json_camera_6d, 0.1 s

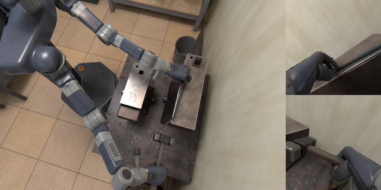R 82 330 787, 23 6 97, 96 16 -24, 0, tips 12 31 122, 19 36 119, 5 43 79, -11 39 71, -24 37 65. L 215 -65 868, 47 40 78, -84 -5 53, 0, tips 16 -48 121, 28 -52 125, 3 -57 126, -12 -48 119, -28 -52 110. Camera 1646, 0 -32 -95
{"right": {"position": [0.082, 0.330, 0.787], "rotation": [0.175, -0.984, 0.024, 0.958, 0.165, -0.235], "gripper": 0.000, "thumb": [0.012, 0.031, 0.122], "index": [0.019, 0.036, 0.119], "middle": [0.005, 0.043, 0.079], "ring": [-0.011, 0.039, 0.071], "little": [-0.024, 0.037, 0.065]}, "left": {"position": [0.215, -0.065, 0.868], "rotation": [-0.254, 0.915, -0.314, -0.843, -0.051, 0.535], "gripper": 0.000, "thumb": [0.016, -0.048, 0.121], "index": [0.028, -0.052, 0.125], "middle": [0.003, -0.057, 0.126], "ring": [-0.012, -0.048, 0.119], "little": [-0.028, -0.052, 0.110]}}

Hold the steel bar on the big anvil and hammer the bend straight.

{"right": {"position": [0.077, 0.338, 0.806], "rotation": [0.170, -0.985, -0.010, 0.954, 0.167, -0.249], "gripper": 0.000, "thumb": [0.016, 0.041, 0.119], "index": [0.022, 0.027, 0.113], "middle": [0.007, 0.043, 0.073], "ring": [-0.009, 0.040, 0.065], "little": [-0.021, 0.039, 0.059]}, "left": {"position": [0.215, -0.065, 0.870], "rotation": [-0.255, 0.915, -0.314, -0.845, -0.053, 0.532], "gripper": 0.000, "thumb": [0.020, -0.073, 0.106], "index": [0.019, -0.036, 0.117], "middle": [0.004, -0.045, 0.120], "ring": [-0.012, -0.047, 0.119], "little": [-0.028, -0.052, 0.110]}}
